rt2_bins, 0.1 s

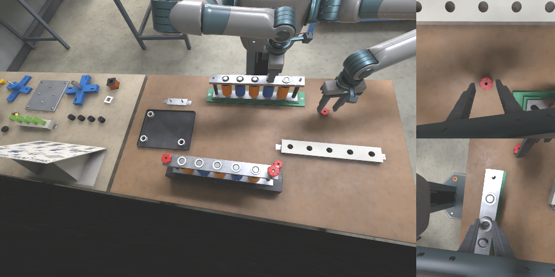R 396 23 170, -14 0 -99, 99 1 -14, 30. L 457 275 44, 0 0 -100, 16 -99 0, 52. Base. Camera 964 -33 844, -36 -21 -91, -17 97 -16

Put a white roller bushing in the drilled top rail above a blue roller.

0 128 128 126 128 128 128 255 128 128 128 128 128 128 152 128 128 128
